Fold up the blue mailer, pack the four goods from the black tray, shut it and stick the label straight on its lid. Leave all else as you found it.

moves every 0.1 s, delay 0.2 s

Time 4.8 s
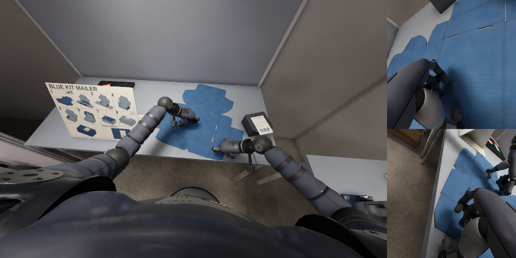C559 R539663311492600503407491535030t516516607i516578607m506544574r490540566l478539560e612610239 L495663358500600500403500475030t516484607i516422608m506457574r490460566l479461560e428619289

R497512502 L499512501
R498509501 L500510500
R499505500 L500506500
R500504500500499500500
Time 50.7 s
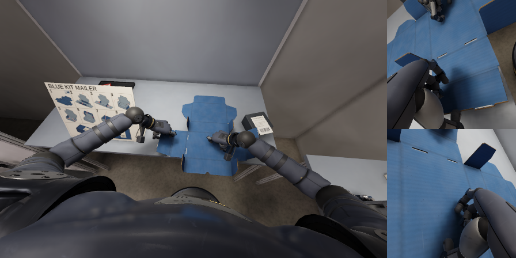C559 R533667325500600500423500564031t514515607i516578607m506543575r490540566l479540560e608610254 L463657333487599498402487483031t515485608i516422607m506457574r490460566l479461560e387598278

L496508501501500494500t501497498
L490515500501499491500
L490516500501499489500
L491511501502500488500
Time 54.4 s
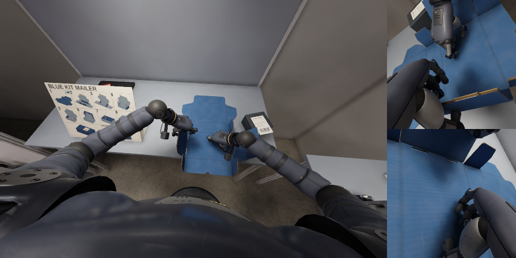C559 R533667325500600500423500564031t514515607i516578607m506543575r490540566l479540560e608610255 L491644330488599498402488484031t516485607i516422607m506457574r490460566l479460559e405606292

L462503504501500489500t500499500
R499503499 L459501504502500487500
R501490499500496500500 L461495504502500486500t499501500
R504474499500491500500t501499501 L467486504502500487500
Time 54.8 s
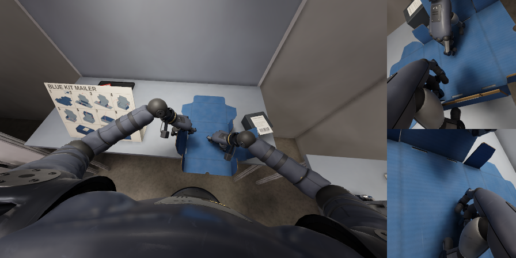C559 R533667325500600500423500564030t515516607i516578607m506543575r490540566l479540560e608609254 L486645331490599498402489483029t517483607i516421607m506457574r490460566l479461560e400604290

R506459500500488501500 L480472502502499490500
R506453499500487501500t500500499 L494462499502501493500t500501500
R506452500500486500500 L505466497500508499500
R506455500499487500500 L511475496499514505500
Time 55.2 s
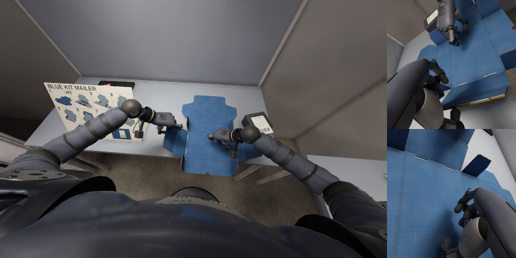C559 R534657324500600500416500555031t516515608i516578607m506543575r490540566l479540560e612604257 L473638332508600502402508483030t516484607i516421607m506457574r490460566l479461560e385594279

R505463501499489500500 L514483496499516508500
R504473500499492500500 L513489495500516508500
R501486499500496500500 L508494496500510505500
R500495499
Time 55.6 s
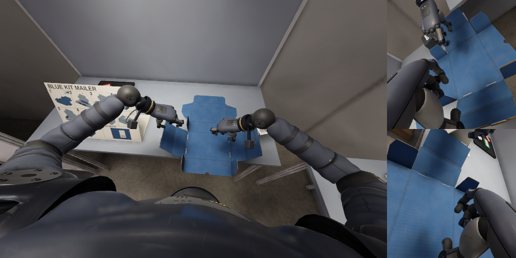C559 R537638324500600500408500538031t516515607i516578607m506543575r490540566l479540560e617596262 L476626330505600500400505500030t516484607i516421607m506457574r490460566l479461560e388593287

hold
hold
hold
Lt501502504i500497506m500500505
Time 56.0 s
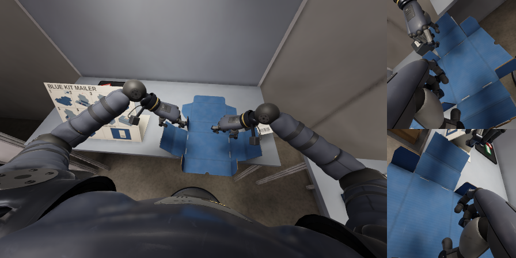C559 R537634324500600501406500535031t516515607i516578607m506543575r490540566l479540560e618594264 L478624329500600500400500509030t516484607i516421607m506457574r490460566l479461560e391593291

Lt503509512i501488515m499495523
Lt500518516i504479516m498472544
Lt497523511i505479509m499448543
Lt499517504i505490503m499445526
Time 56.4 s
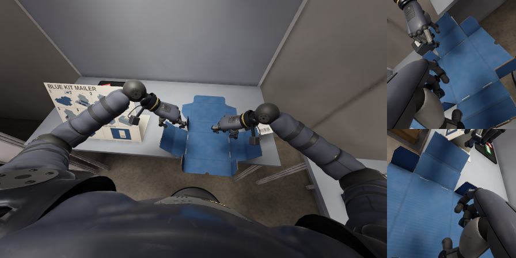C559 R537634324500600500406500535031t516515607i516578607m506543575r490540566l479540560e617594264 L478624329500600500400500509041t518490616i516412619m506455589r490460566l479461560e391593291

Lt500510500i504498501m502463507
Lt500504500i503498500m502483500
Lt499502500
hold
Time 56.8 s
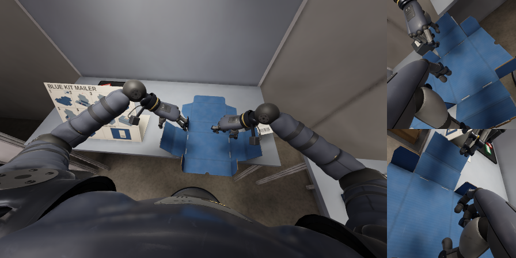C559 R537634324500600500406500535031t516515607i516578607m506543575r490540566l479540560e617594264 L478624329500600500400500509096t516510623i522397625m505399626r490460566l479461560e391593291

Rt500500501i500501502
Rt501497507i500506509m499501509
Rt503488514i502516516m498512532
Rt499479515i504522514m499540547
Rt497478508i505516507m500553539
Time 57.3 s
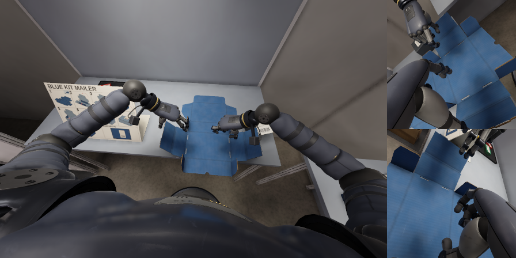C559 R537634324500600500406500535032t516515609i516581611m506543577r490540566l479540560e617594264 L478624329500600500400500509096t515512623i523395624m506394625r490460566l479461560e391593291

Rt498485502i506506502m502545518
Rt499493499i505504499m502528502
Ri503503499m501513499
hold
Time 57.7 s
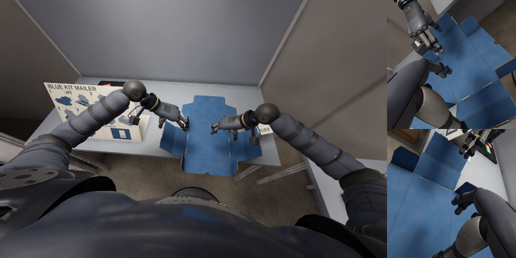C559 R537634324500600500406500535092t515491623i521603625m505593626r490540566l479540560e617594264 L478624329500600500400500509096t515512623i523395624m506394625r490460566l479461560e391593291

Rt500499500
Rm500501500
hold
hold
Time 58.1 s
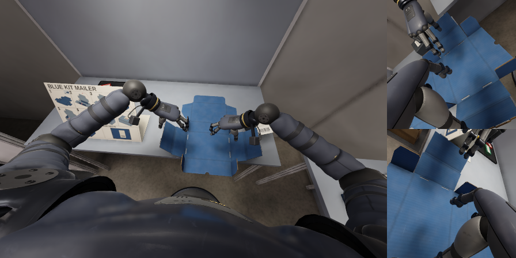C559 R537634324500600500406500535096t515488623i524602626m507606625r490540566l479540560e617594264 L478624329500600500400500509096t515512623i523395624m506394625r490460566l479461560e391593291

R503503493507498499500t500507501i500495500m500492500 L504503506498500501500t500493501i500510501m500508500
R506506485514497497500t500512501i500490500m500488500 L507507514495500501500t500489501i500515501m500512500
R508507480517496496500t500512501m500488500 L509509519493500500500t500485501i500513500m500512500
R507506480517496497500t500513500m500488500 L510510522493500500500t500487500i500511500m500512500
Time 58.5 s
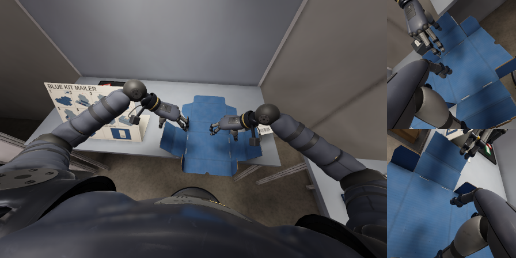C559 R538635323501600504406499534096t515489623i523600626m506604625r490540566l479540560e619594262 L479625330500600499400500509096t515511623i523397625m506395625r490460566l479461560e392594292

R506506480517496497500t500512500i500494499m500488500 L510512524493500501500t499488500i500512500m500512500
R506507481517496496500t500513500i500490500m500488500 L510512524492500501500t499486500i500512500m500512500
R507507481517497496500t500512500i500489500m500488500 L511512524492500501500t500487500i500511500m500512500
R507507480517497497500t500511500i500489500m500488500 L511512524493500501500t500489500i500512500m500512500
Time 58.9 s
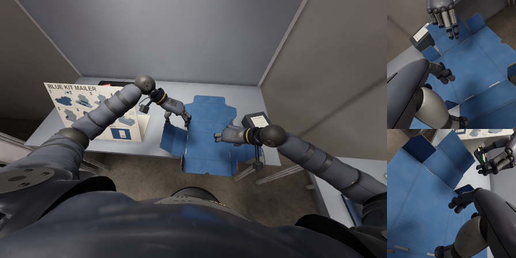C559 R541637316505595530404497528068t515506624i523590626m506588625r490540566l479540560e624593248 L483630339499599488400500509065t515493624i523415626m506412625r490460566l479461560e402596300

R507506479517496497500t500510500i500489500m500488500 L511512524493500501500t500491500i500510500m500512500
R507506479517496496500t500509500i500488500m500495500 L510512524493500500500t500492500i500505500m500505500
R507507479517497496500t500502500i500494500m500495500 L510512524493500500500t500497500i500503500m500505500
R508507479517497496500t500503500i500495500 L510511524493500501500t500497500m500503500
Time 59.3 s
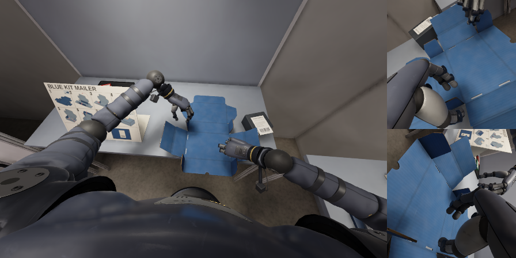C559 R544640308508584554402495522040t515520624i523576626m506573625r490540566l479540560e628590233 L488635349498597476400500509035t515479624i523430626m506427625r490460566l479461560e414597308

R507506479518496496500m500498500 L510511521494500501500t501496499i500504499m500503499
R507505479518496496500t501509498i500494499m500496499r500500498l500500499 L508511517495500501500t500498500i501500500m500501500
R507505478517497496500t500503499i500498499m500498499r500499500l500499500e487499451 L504513510497500501500i500499500
R506506477516497496500t500500501i500501500m500500501r500500501e479501445 L500515503
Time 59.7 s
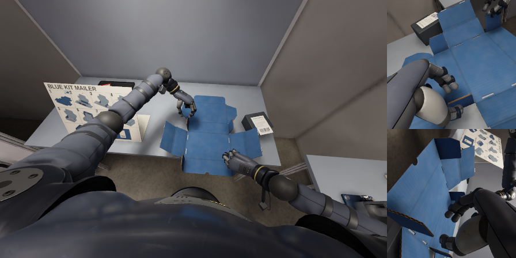C559 R547642299509567574401496515029t515524624i523568626m506568625r490540566l479540560e628588216 L492640359497594465400500509026t515474624i523434625m506432625r490460566l479461560e428595315

R505512480512497496500t499497501m500501501r500500501e470507446 L499517500
R504518485508498496500 L499516499
R503522493 L500515500
R501523498499500500500 L500513501
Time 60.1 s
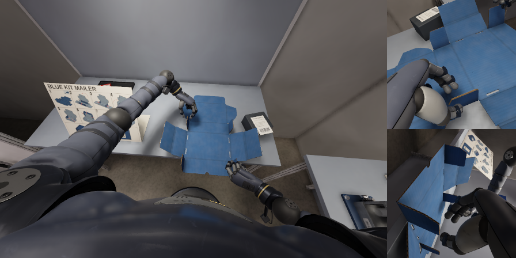C559 R549644291508549587400498510025t515527625i523567625m506567626r490540566l479539560e620588194 L493646362496593462400500509026t515473624i523433625m506432625r490460566l479461560e434594317

R500516500 L501508501
R500506501499500500500 L500503500
hold
hold
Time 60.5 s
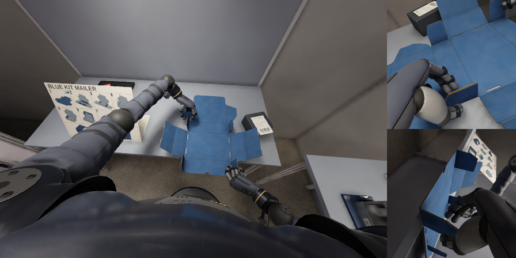C559 R550653289508547588400500509026t515526624i523567626m506567626r490540566l479539560e611593187 L493651361496593463400500509026t515473624i523433625m506432625r490460566l479461560e436595316

hold
hold
hold
L500499500
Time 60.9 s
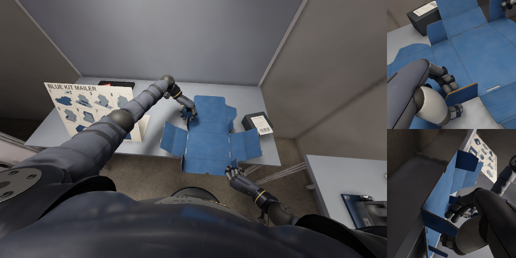C559 R550653289508547588400500509026t515526624i523567626m506567626r490540566l479539560e612593188 L493651361496593463400500509026t515473624i523433625m506432625r490460566l479461560e436595316

hold
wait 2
Rt500505500i500494500m500494500 Lt500495500i500505500m500505500
L501500500
Rt500505500i500494500m500494500 Lt500495500i500505500m500505500
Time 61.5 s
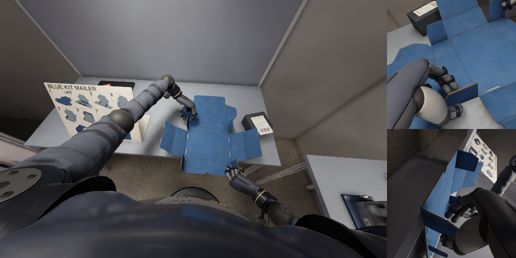C559 R550653289508547588400500509026t515526624i523567626m506567626r490540566l479539560e612593188 L493651361496593463400500509026t515473624i523433625m506432625r490460566l479461560e436595316

R499500500t500504500i500494500m500494500 L501500500t500495500i500505500m500505500
Rt500504500i500494500m500494500 L501500500t500496500i500505500m500505500
R499500500t500504500i500494500m500494500 L502500500t500495500i500505500m500505500
R499500500t500504500i500494500m500494500 Lt500495500i500505500m500505500
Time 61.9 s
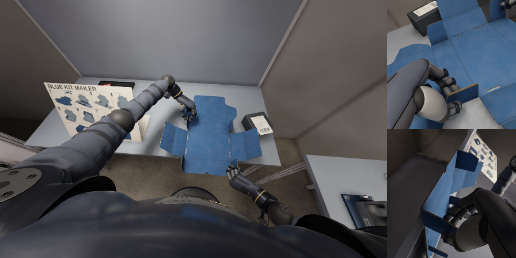C559 R550653289508547588400500509011t515533624i524559626m506559626r490540566l479539560e612593188 L494651361496593463400500509012t515467625i523439626m506439625r490460566l479461560e436595316

R498499501499500500500t500505500i500494499m500495499 Lt500495500i500505500m500505500
R498494506492500501500t500505500i500496499 L500502500t500495500i500506500m500505500
R500491510485500502500t501507498i499496498m500496498 L500504500t500495500i500505500m500505500
R504492512481500501500t502522491i497489496m499489494r500500498l500501498e542475566 Lt502485494i498507497m499506496r500499499l500500499
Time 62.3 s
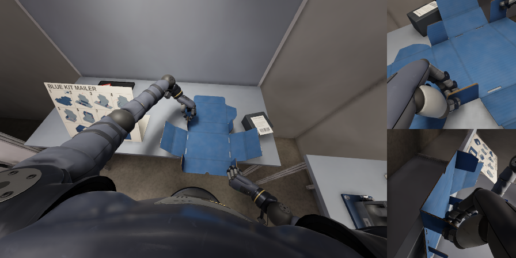C559 R549652290508549587400500509001t515536625i524552626m507552626r490540566l479539560e613593189 L494651362496593463400500509001t515462625i524445626m506445626r490460566l479461560e437595317

R503492513480500501500t505535481i495483492m498482489r500500497l501500497e527479554 Lt504470485i496513493m499512492r500500497l501500497
R501492512480500502500t506538477i495482490m497480487r500500497l501500497e517484545 L499502500t506460475i495519489m498517488
R501493512480500502500t506539477i494481490m497479487r500500497l501501497e511488539 Lt506462477r500500497l501499497
R501495514480500502500i494482491m498480488r500500497l501500497 Lt505463478i496521489m497518489r500500497l501500497
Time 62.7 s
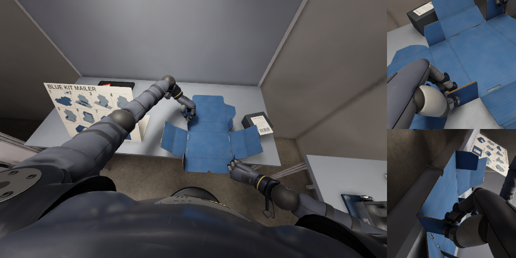C559 R550650294507571570400500509000t515539624i524550625m507551625r490540564l479539557e629585214 L494652361496593463400500509000t515459624i522446626m507447625r490460564l479461558e437595316

R501497515481500502500r500500497l500500498 Ll500500498
R501498516481500502500r500500497l500500498 Lm497518490r500500497l500500498
R500499517480501503500
R499499517480501503500r500501497l500501498 Lm498517490r500499497l500499498
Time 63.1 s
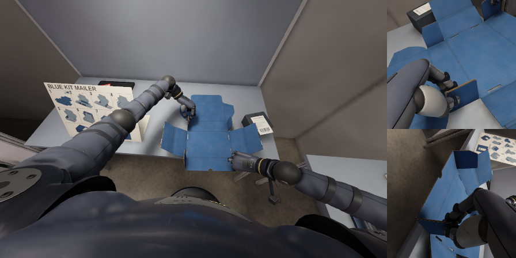C559 R551649298505588548400501509000t514539624i523549625m506551625r490540560l479539554e633580230 L494652362496593463400500509000t516459624i524446625m507448624r490460561l479461555e437595317

R500500517480501502500
R500501518480501502500
R500503519480501502500r499501499l500501499 Lr500499499l500499499
R501506519480501502500
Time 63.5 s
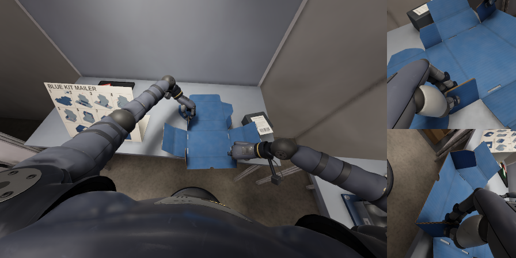C559 R551648304502599517400501509000t513538624i523548625m506551625r490541557l479540552e631581246 L494652362496593463400499509000t516459624i524446625m505448624r490460558l478460552e437595317

R502509518480501502500
R502513517479501502500t509539478m498479488r500502499l500501499 L501501500r500499499l500499499
R502516516479501502500t508538478i495482490
R503519514479501501500
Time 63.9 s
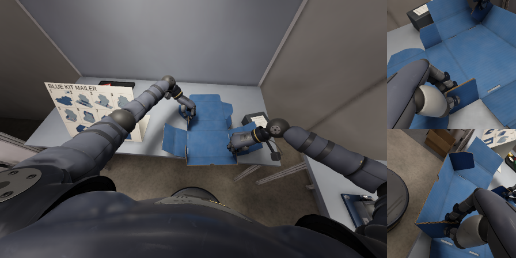C559 R551648310499600492400500508000t513539624i523548625m506552625r490541557l478541551e628584256 L494652362496593463400500509000t516459624i524446625m505448624r490459557l478459552e437595317

R503521512481501501500 Lt504463478i495522489r499499499
R503523508487501500500
R504524504
R504522498
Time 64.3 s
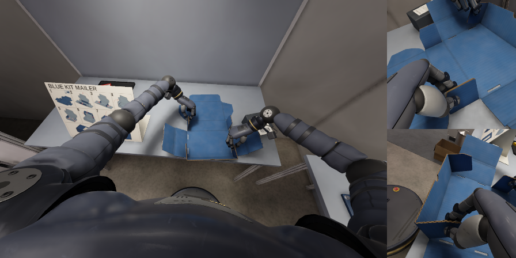C559 R551650317496594465400499509000t513540623i523549625m507553626r490543556l478542551e618589269 L494652362496593463400500509000t516458624i523446626m505448625r490458556l478458551e438595317

hold
hold
hold
hold
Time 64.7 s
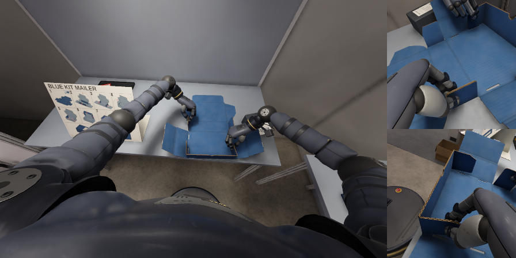C559 R552653317496593464400499509000t512541623i523550625m507554627r490543556l478542551e616590270 L494652361497593463400500509000t515459624i522447625m505447625r490457556l478458551e437595317

hold
R507510503499497499500 L500499501500497500500
R510510508499495499500 L500496501501494500500
R507509507500496500500 L499493496508495500500
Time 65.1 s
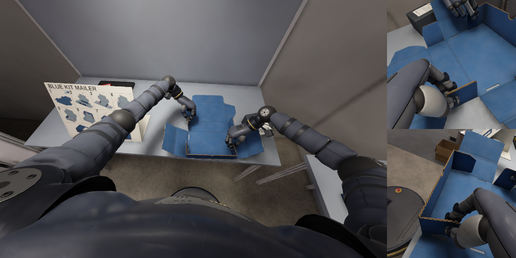C559 R552653317496593463400499508000t512541623i523550625m507554627r490543556l478542551e617590270 L494652361497593463400500509000t515459624i522447625m505447625r490457556l478458551e437595317

L499491490516498500500
R501505500501500499500t506536479i494478489m498479487 L499491486519500500500
L500492485519500499500
R501505500506501499500 L501494485519500499500t504463478i496521489
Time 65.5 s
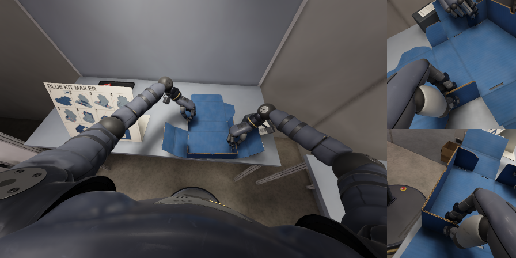C559 R554654319498592462400499503000t514540623i523551625m506552627r490543556l478542551e614591273 L494649359499597478400500503000t515459624i522447625m505447625r490457556l478458551e427599311

R500505499511501499500 L501496485520500499500
R500505498513500499500 L501498484520501499500
R500505498514500499500 L501500483520501499500e476503479
R501505498515501499500 L501501483519501499500
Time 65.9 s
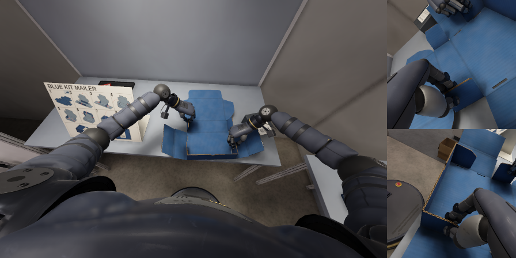C559 R554654319499596473400499503000t514540623i524551626m506553627r490543556l478542551e618590269 L494647353500599511400500503000t515459624i524447625m505448625r490457556l478458551e411603300

R501505498515501499500 L501502483519501499500
R501505498515501499500t505536479 L501503483520500500500
R501505499515501500500 L501504483520500500500
R501505500510500500500 L502505483520501499500
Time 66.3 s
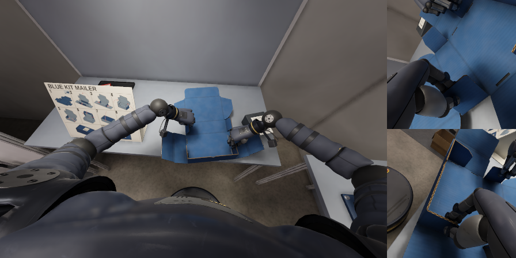C559 R554654319500600490400500503000t513540623i524551626m506553627r490543556l478542551e621589264 L493648348501594535400500503000t515459624i524446625m505448625r490457556l478458551e404604293

L501506484520501499500
Ri495482490 L501508485520501500500
L501509485520501500500
L501513484517501500500
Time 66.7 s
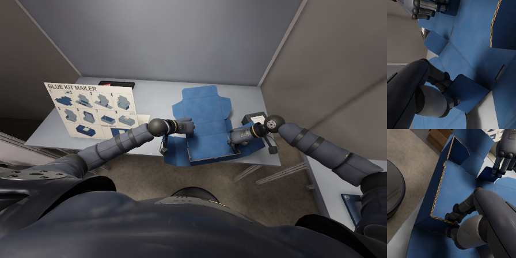C559 R555655318500600501400500503000t511540623i523548625m506553627r490543556l478542551e624588259 L493649342502577564400500503000t515458624i524446625m505448625r490457556l478458551e399610277

L500516485514500500500
L499519486508500501500t507462478i495521490m499518488
L498522487
L498525488
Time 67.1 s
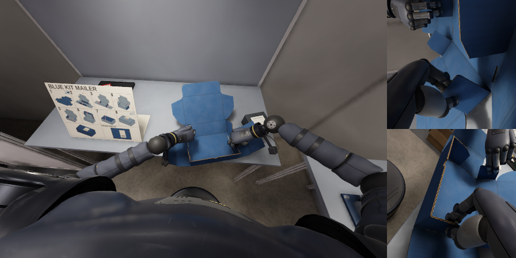C559 R555655319500600501400500503000t511540623i522549625m506553627r490543556l478542551e624588260 L494649338503561579400502503000t512458623i524446625m505447626r490457556l478458551e399614265

L498527489498501502500
L497527493502501502500
L497525497506500503500
Rt509537479i496483491m498478485 L497524499503500503500
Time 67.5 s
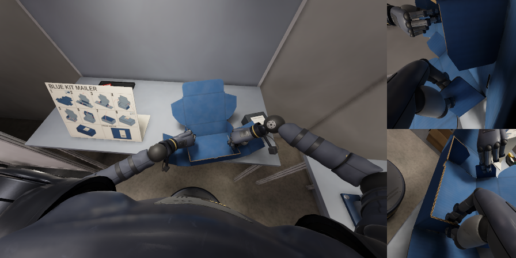C559 R555654319500600501400500503000t511540623i522549625m506553627r490543556l478542551e624588260 L494651334504557582400503503000t506457622i522445626m507447626r490457556l478458551e400616259

hold
hold
R501507505500496500500 L495514502496496503500
R502509507500491500500 L494507500495491503500
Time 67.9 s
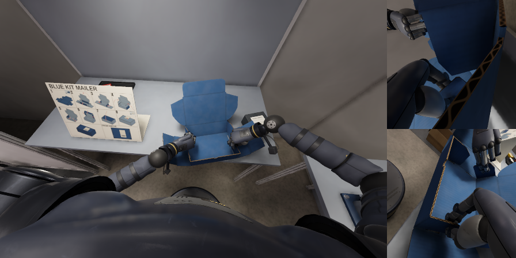C559 R554654319500600502400500503000t511540623i523548625m507553627r490543556l478542551e624588260 L494651333504550587400503502000t506457622i522445626m507446626r490457556l478458551e402619251

R502510508500488500500 L494500499496489503500
R503509507501489499500 L495496498497489503500t513465479
R502507502501493499500 L497498495497492502500
R503504498 L500502493
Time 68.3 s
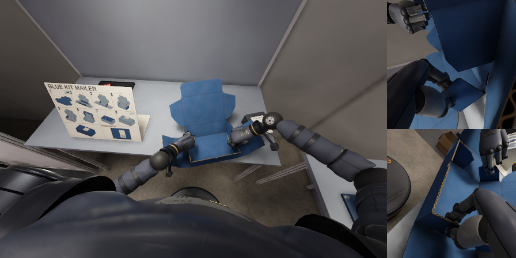C559 R555655320499600501401499489000t512540623i523550625m507553627r490543556l478542551e622589262 L492650331492553585401501489000t508457623i523445626m508446626r490457556l478458551e407621244

R502503498 L502505491
L502506490
L502508489499501501500
R501505500 L502511490
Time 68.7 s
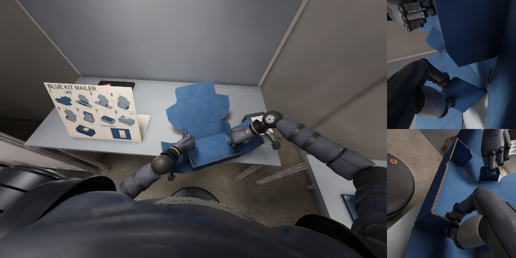C559 R555654319499600501401500484000t512540623i523550625m507553627r490543556l478542551e622589263 L492650328487554583401501484000t508457622i523445626m508446626r490457556l478458551e411622238

L502514490498500501500
L501516489497500501500
L501519489
L500521490
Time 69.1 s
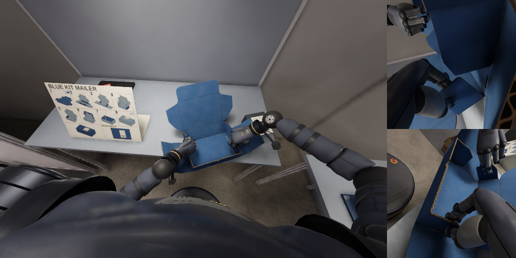C559 R555654320499600501401500484000t511540623i523550625m507553627r490543556l478542551e622589263 L493651324487553584401501484000t507456622i523445626m508446626r490457556l478458551e412622233

L499519494
hold
hold
Rt509537478i495481490
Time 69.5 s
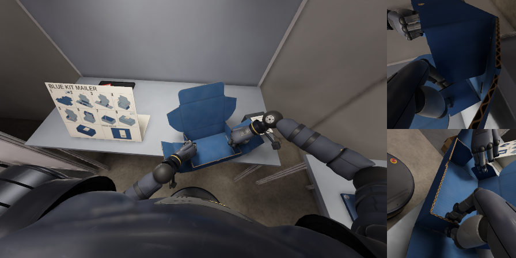C559 R555654320499600502401500484000t511540623i523550625m507553627r490543556l478542551e622589264 L493653322488552584401502484000t505456621i523444626m507445626r490457556l478458551e414622230

L498515500495500502500
R501506502500499500500 L500516498494498501500
R501506502500497500500 L501517496494496501500
R501506503500496499500 L500518495493495501500
R501506503500496499500 L499517495492494501500
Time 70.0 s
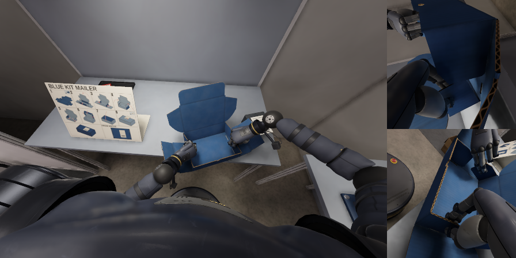C559 R555654320499600502401499483000t512540623i523550625m507553627r490543556l478542551e622589264 L494653321486554583402503482000t506456621i523444626m507445626r490457556l478458551e417622227

R501506503500496500500 L499516496491494501500
R501506504500496500500e498499505 L499516496490495500500
R501506504500495499500 L498516496490497500500
R501506504501496499500 L498515498492499501500
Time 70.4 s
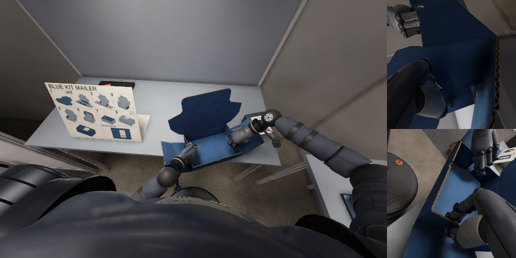C559 R555654320499600501403499477000t512540623i523550625m507553626r490543556l478542551e621589265 L494655319481558579403502475000t507456622i523444627m508445625r490457556l478458551e421623224

R501506503501498500500t508537479i494478489m498479487 L498512500494499501500
hold
hold
hold
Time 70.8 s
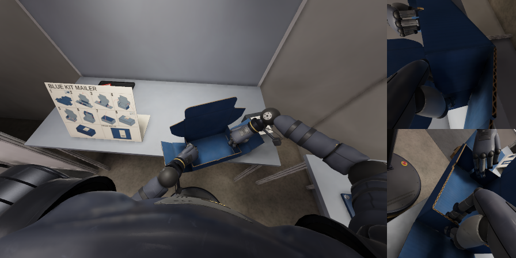C559 R556654320499600501404500472000t513540623i524551626m506552626r490543556l478542551e620588267 L494657317479563574404502472000t508456622i523444626m508445625r490457556l478458551e421623224

R501505503500501499500 L498510502497501501500
R500505502500502499500 L497509505497503501500
R499506501501505500500 L496509509497505502500
R498506501501507500500 L494509515497506502500
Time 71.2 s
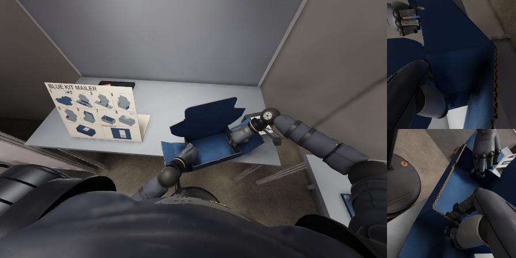C559 R555654321499600501404500472000t513540623i524551626m506552626r490543556l478542551e620588267 L494657317480564574404502473000t508456622i523444626m508445625r490457556l478458551e420623225

R497506501500508500500 L493509520497508501500
R495506500500510500500 L492509523497509501500
R494506499500512499500 L492509525497511502500
R494506498500512499500 L492509526498512502500
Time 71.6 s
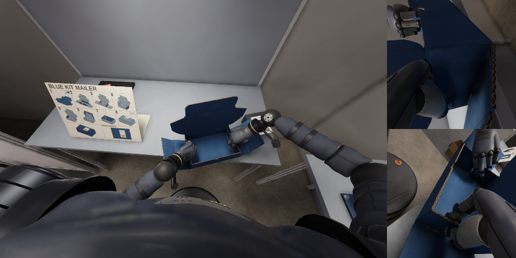C559 R554654320499600501402499480000t513540623i524550625m506552627r490543556l478542551e621588266 L493657321487564576402502481000t509456622i523444626m508445625r490457556l478458551e413622234

R493506498500513500500 L492509527498512501500
R492506498500513500500 L493509526497512501500
R492506498500512500500 L494509526497511502500
R492506499500511500500 L494509525498510502500
